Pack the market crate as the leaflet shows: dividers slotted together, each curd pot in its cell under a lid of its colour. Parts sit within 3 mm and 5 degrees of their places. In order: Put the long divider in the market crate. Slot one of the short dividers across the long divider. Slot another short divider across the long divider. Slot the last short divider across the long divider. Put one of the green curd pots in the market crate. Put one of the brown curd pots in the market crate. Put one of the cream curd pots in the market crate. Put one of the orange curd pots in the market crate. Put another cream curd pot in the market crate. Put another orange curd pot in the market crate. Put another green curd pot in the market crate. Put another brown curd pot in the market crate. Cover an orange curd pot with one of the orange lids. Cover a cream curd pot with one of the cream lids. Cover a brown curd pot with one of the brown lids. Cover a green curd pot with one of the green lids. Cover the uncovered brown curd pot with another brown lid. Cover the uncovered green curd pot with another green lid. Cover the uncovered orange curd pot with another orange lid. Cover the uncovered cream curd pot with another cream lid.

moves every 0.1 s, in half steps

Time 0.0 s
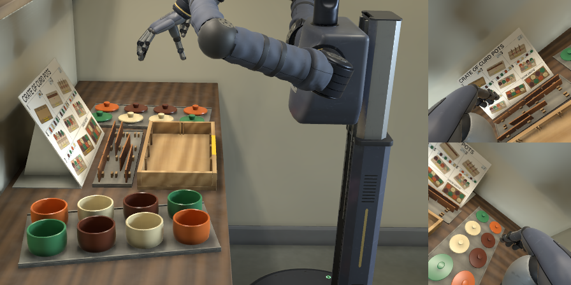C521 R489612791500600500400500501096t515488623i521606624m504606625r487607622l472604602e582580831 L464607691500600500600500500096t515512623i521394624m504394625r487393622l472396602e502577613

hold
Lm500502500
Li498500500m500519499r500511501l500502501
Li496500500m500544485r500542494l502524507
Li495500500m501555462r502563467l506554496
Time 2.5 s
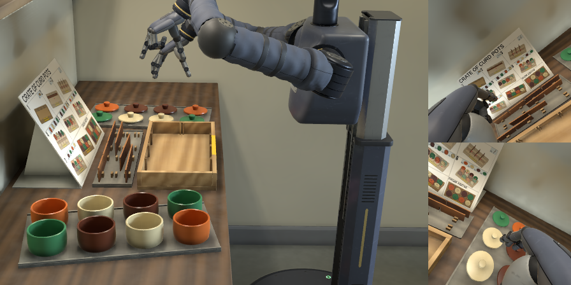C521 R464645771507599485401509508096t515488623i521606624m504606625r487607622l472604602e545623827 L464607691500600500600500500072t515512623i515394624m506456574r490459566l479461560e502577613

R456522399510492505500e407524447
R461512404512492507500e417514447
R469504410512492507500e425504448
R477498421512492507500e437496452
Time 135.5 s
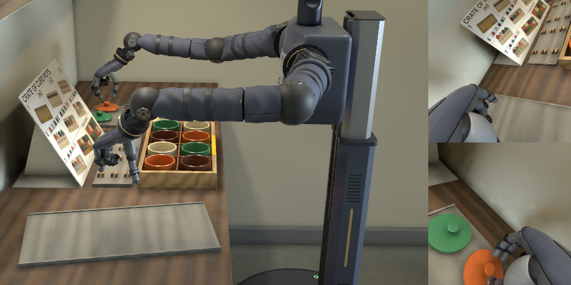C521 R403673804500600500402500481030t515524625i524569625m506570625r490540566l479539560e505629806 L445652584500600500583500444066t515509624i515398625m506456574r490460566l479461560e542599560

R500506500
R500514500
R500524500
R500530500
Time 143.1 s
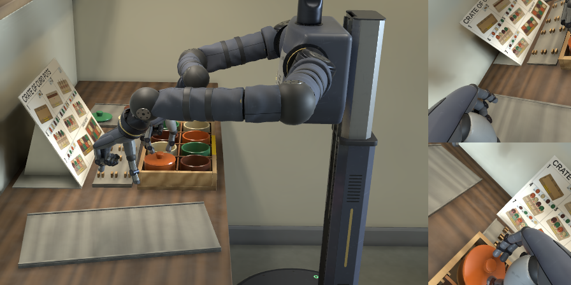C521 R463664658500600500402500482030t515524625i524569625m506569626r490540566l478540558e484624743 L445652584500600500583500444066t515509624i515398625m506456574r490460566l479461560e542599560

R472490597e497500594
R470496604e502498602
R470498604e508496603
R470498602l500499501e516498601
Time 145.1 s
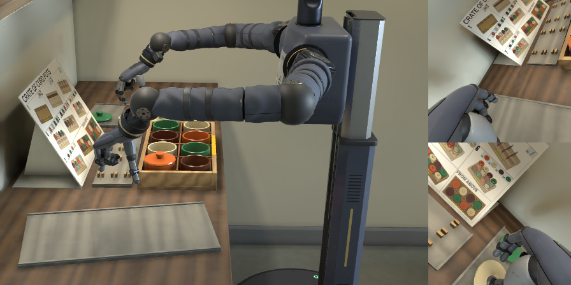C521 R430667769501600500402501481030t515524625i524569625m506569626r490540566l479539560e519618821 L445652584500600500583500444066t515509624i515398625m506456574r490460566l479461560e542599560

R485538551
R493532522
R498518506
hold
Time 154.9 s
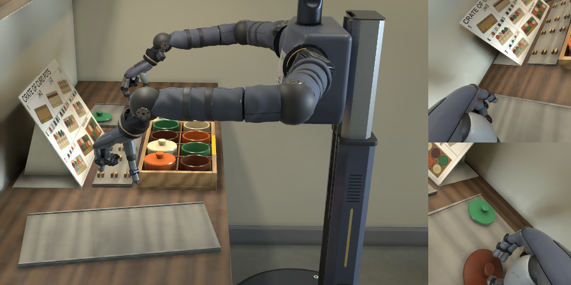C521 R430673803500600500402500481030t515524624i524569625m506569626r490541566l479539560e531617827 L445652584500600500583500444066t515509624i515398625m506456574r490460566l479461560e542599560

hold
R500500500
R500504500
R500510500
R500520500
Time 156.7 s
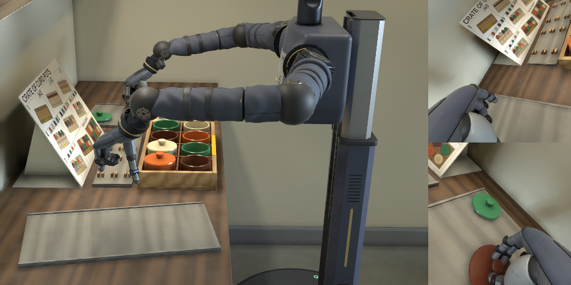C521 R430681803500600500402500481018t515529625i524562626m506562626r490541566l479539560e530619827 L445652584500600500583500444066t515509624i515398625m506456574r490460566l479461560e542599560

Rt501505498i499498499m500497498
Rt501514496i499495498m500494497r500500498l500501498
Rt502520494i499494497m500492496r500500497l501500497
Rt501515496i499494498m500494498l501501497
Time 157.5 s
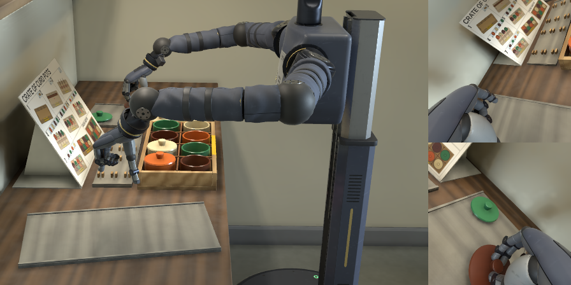C521 R431676801500600500402500481015t515531624i524561625m506561625r490541560l479540555e531618827 L445652584500600500583500444066t515509624i515398625m506456574r490460566l479461560e542599560

R519426445t502515496l500500498
R526440421t502517495i498492498m500492497r500501497l500501498
R531460404t502519494i498491497m500491496l500501498e494484500
R534476398m499490496
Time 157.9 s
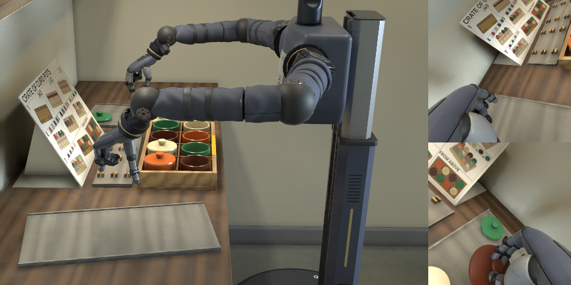C521 R436663786500600500402500482015t515531624i524561626m507561625r490541557l479541552e531614828 L445652584500600500583500444066t515509624i515398625m506456574r490460566l479461560e542599560

R536486396t502519493i498490496r499501499l500501499
R536494396
R536500396
R536500394
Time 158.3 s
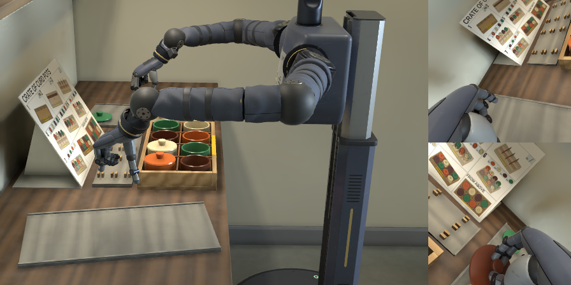C521 R444661763500600500402500482015t515532624i524561625m505561625r490542556l478542551e525615825 L445652584500600500583500444066t515509624i515398625m506456574r490460566l479461560e542599560

R534500394
R534500394
R536500396e440510455
R536500396e437508446
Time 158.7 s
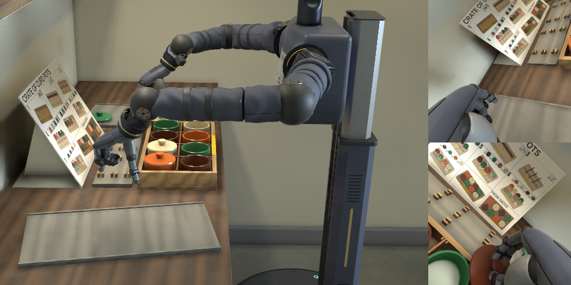C521 R451661740500600500402500482015t515532624i524561625m505561625r490542556l478542551e513619816 L445652584500600500583500444066t515509624i515398625m506456574r490460566l479461560e542599560

R536500396e435512438
R536502394e434516428
R534502398e438518422
R532504402e443514417
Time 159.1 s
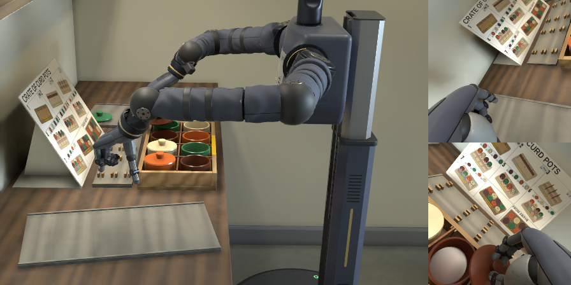C521 R459662717500600500402500482015t515532624i524561625m505561625r490542556l478542551e499622801 L445652584500600500583500444066t515509624i515398625m506456574r490460566l479461560e542599560

R527508419
R519510447
R512508473
hold
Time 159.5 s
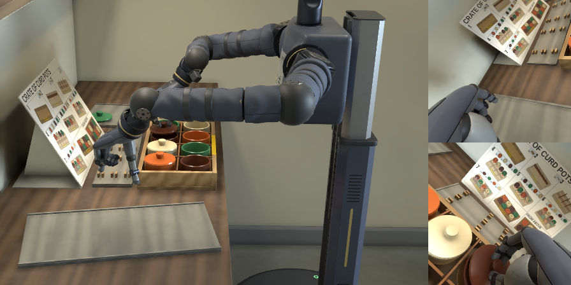C521 R463664704500600500402500482014t515532624i524561625m505561625r490542556l478542551e493624790 L445652584500600500583500444066t515509624i515398625m506456574r490460566l479461560e542599560

hold
hold
R500500500
R500506500
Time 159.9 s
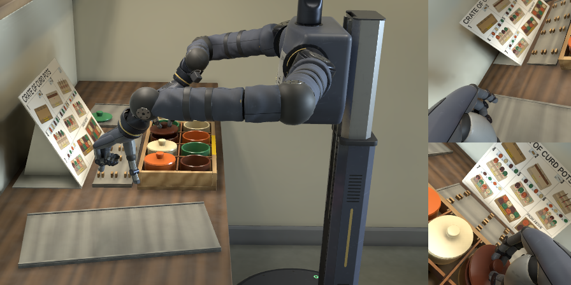C521 R463664704500600500402500482014t515532624i524561625m505561625r490542556l478542551e493624790 L445652584500600500583500444066t515509624i515398625m506456574r490460566l479461560e542599560

R500514500t501519494r500501499
R502520502
R502518502
R500512500
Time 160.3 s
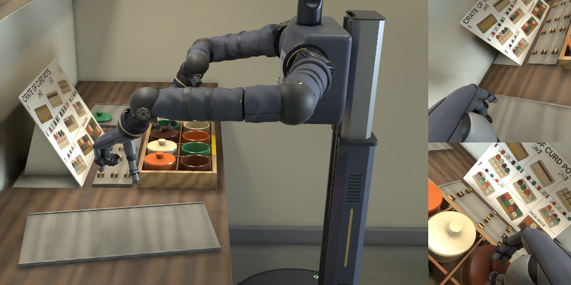C521 R464668704500600500402500482015t514531624i524561625m505561625r490543556l478542551e493626790 L445652584500600500583500444066t515509624i515398625m506456574r490460566l479461560e542599560

hold
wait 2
Rt501510497i499495499m500495498
Rt500499500i500499500m500499500
Rt500498500i500501500m500501500
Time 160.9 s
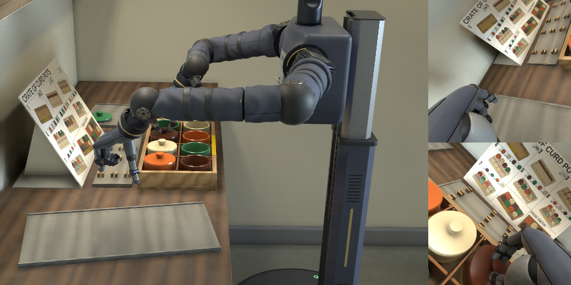C521 R463668704500600500402500482016t514530624i524562625m505561626r490543556l478542551e493627790 L445652584500600500583500444066t515509624i515398625m506456574r490460566l479461560e542599560

Rt500498500i500503500m500503500
Rt500497500i500504500m500504500
Rt500495500i500506500m500508500r500499502l500499501
Rm500506500r500497503l501498505
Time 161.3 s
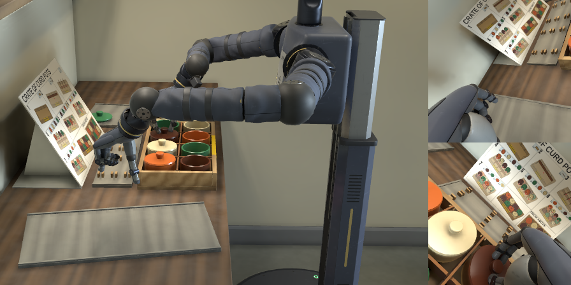C521 R464668704500600500402500482025t514526624i524566625m505566626r490543556l478542551e493627790 L445652584500600500583500444066t515509624i515398625m506456574r490460566l479461560e542599560

Rt501498500m501504500r500498506l500499503
Rr500499504l501499505
Ri500501500l500499504
R500494500r500500502
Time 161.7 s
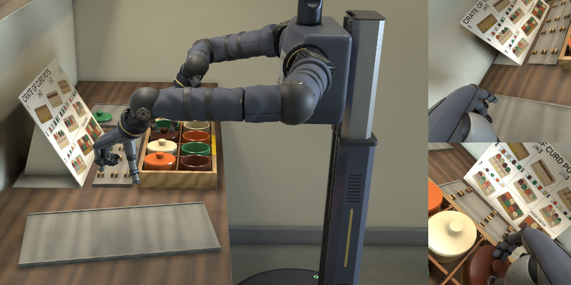C521 R464668704500600500402500482030t515524624i524569625m506570626r490540562l478540557e493627790 L445652584500600500583500444066t515509624i515398625m506456574r490460566l479461560e542599560

R500482502r500500502l500499502
R487470515r500500502
R466466540r500500502l501500501
R448474561r500500502e523472551
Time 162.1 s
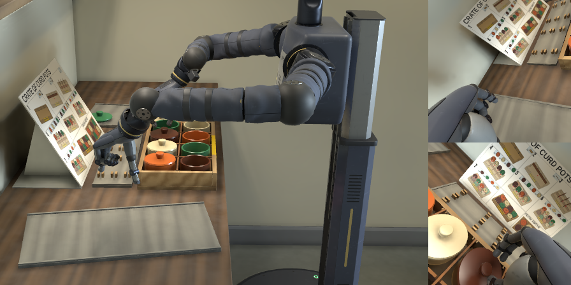C521 R460663708500600500402500482030t515524624i524569625m506570626r490540564l478539559e494624793 L445652584500600500583500444066t515509624i515398625m506456574r490460566l479461560e542599560

R438484575r500500502e531478556
R433490580e533484552
R433496580e532488544
R431496578e530488540
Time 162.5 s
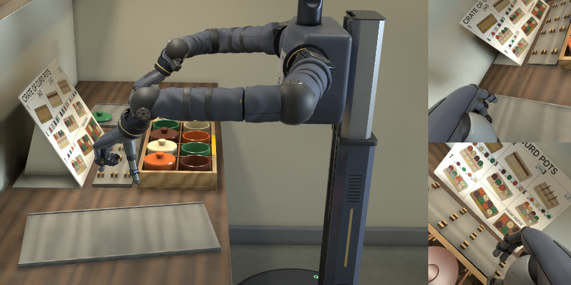C521 R446660725500600500402501482030t515524624i524569625m506570626r490540566l479539560e501620804 L445652584500600500583500444066t515509624i515398625m506456574r490460566l479461560e542599560

R431498578
R433500580
R433500580
R433500578
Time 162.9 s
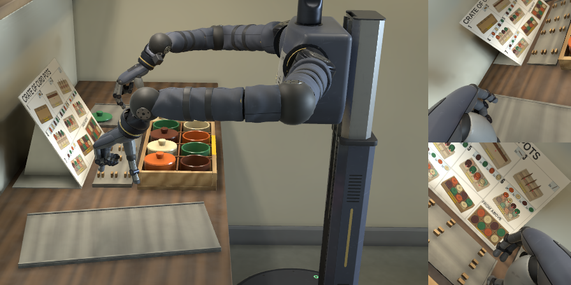C521 R431660742501600500402501481030t515524624i524569625m506570626r490540566l479539560e506618810 L445652584500600500583500444066t515509624i515398625m506456574r490460566l479461560e542599560

R433500578
R433502578
R433502580
R433508578e492492494
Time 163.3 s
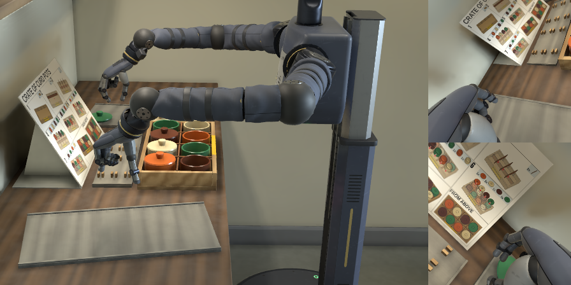C521 R416661759501600500402501481030t515524624i524569625m506570626r490540566l479539560e506618810 L445652584500600500583500444066t515509624i515398625m506456574r490460566l479461560e542599560

R434516576
R438528571
R448546561
R464550542
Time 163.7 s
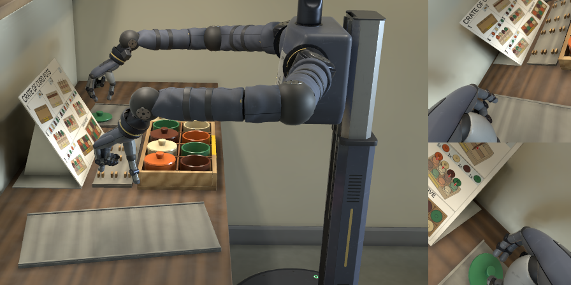C521 R403667775501600500402501481030t515524624i524569625m506570626r490540566l479539560e502619806 L445652584500600500583500444066t515509624i515398625m506456574r490460566l479461560e542599560

R483542521
R496526506
R500510500
R500502498500500502500
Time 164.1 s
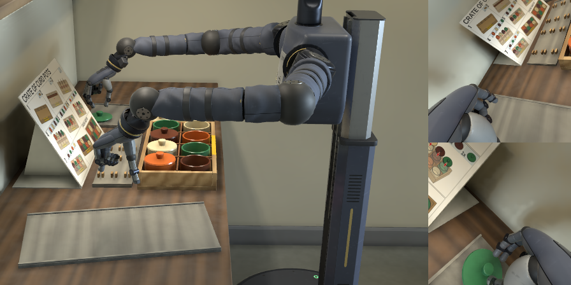C521 R401673778501600500402500481030t515524624i524569625m506570626r490540566l479539560e501622804 L445652584500600500583500444066t515509624i515398625m506456574r490460566l479461560e542599560

hold
hold
R500506500
R500516500
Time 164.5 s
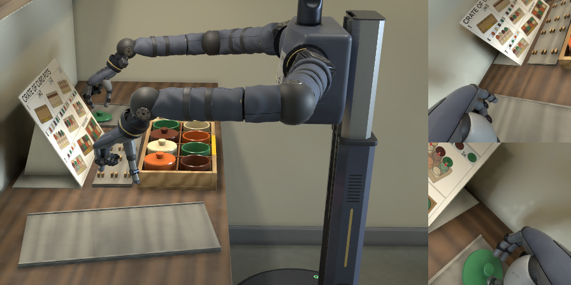C521 R401674777500600500402500481030t515524624i524569625m506570626r490540566l479539560e501622804 L445652584500600500583500444066t515509624i515398625m506456574r490460566l479461560e542599560

R500526498
R500530498
R500526498
R500518500
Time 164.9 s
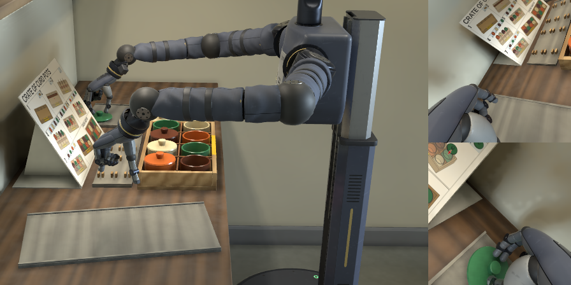C521 R401679777500600500402500481030t515524624i524569625m506570626r490540566l479539560e501625803 L445652584500600500583500444066t515509624i515398625m506456574r490460566l479461560e542599560

R500510500
hold
hold
hold
Rt500505500i500495500m500494500
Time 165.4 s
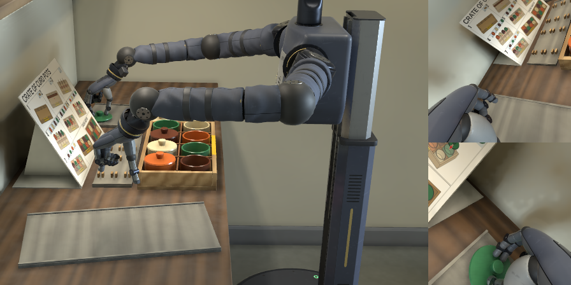C521 R401681777500600500402500481030t515524624i524569625m506569626r490540566l479539560e501625802 L445652584500600500583500444066t515509624i515398625m506456574r490460566l479461560e542599560

hold
Rt500505500i500495500m500494500
Rt500504500i500495500m500494500
Rt500499500i500495500m500494500
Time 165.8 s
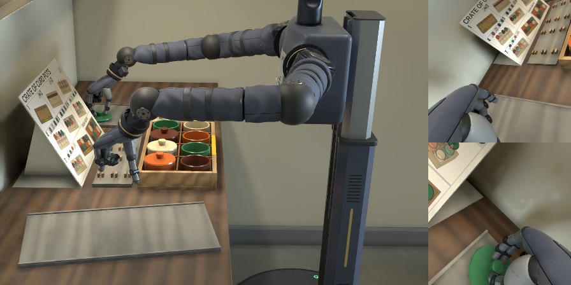C521 R401681777500600500402500481019t515529625i524563626m506562626r490540566l479539560e501625802 L445652584500600500583500444066t515509624i515398625m506456574r490460566l479461560e542599560

Ri500495500m500499500
Rt500502500i500499500m500498499
Rt501512498i499498499m500496498r500500499l500500499
Rt501519495i499495498m499492497r500500497l500500497
Rt501516495i499494498l501500497
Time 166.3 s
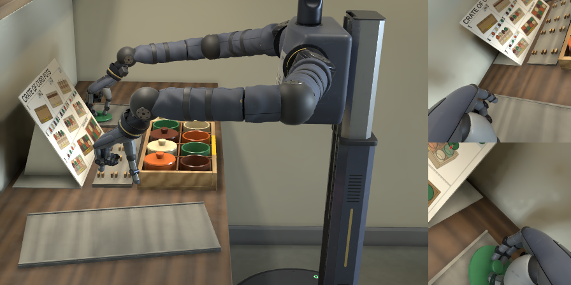C521 R401681777500600500402500481016t515530625i524561626m506561626r490540565l479539558e501625802 L445652584500600500583500444066t515509624i515398625m506456574r490460566l479461560e542599560

R502492500t501515495i499492497m499491496r500500497
R502478500r500500497l501501498
R510454493l501500498
R527432480i499493498r500500497l500500498
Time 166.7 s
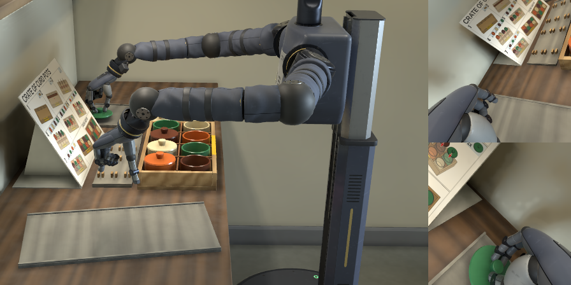C521 R401676776500600500402500481015t515530624i524560625m506560626r490540561l479540555e502623804 L445652584500600500583500444066t515509624i515398625m506456574r490460566l479461560e542599560

R548428465t501516496l500500498e522468535
R565438452t501518494i498492497m500490496r500501497l500500498e532470540
R579458440t501520494i498491497m500489496l500501498e528480534
R586476435t501521493i498490497r500501498l500501498
